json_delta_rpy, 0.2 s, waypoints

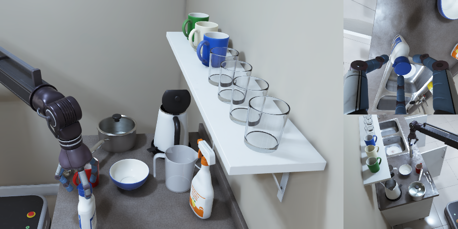R 623 -731 1122, 13 -2 -99, 98 -15 13, 61, tips 0 -38 147, 33 19 147, -33 19 147. Camera 728 -1515 1801, 16 86 -49, 99 -15 6

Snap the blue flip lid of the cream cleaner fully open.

{"arm": {"position": {"x": -1.7, "y": 0.3, "z": 2.0}, "rotation": {"roll": -0.4, "pitch": -2.7, "yaw": 0.0}, "thumb": {"thumb_x": 0.0, "thumb_y": -0.8, "thumb_z": 0.4}, "index": {"index_x": -0.7, "index_y": -0.3, "index_z": 0.1}, "middle": {"middle_x": 0.7, "middle_y": -0.3, "middle_z": 0.1}}}
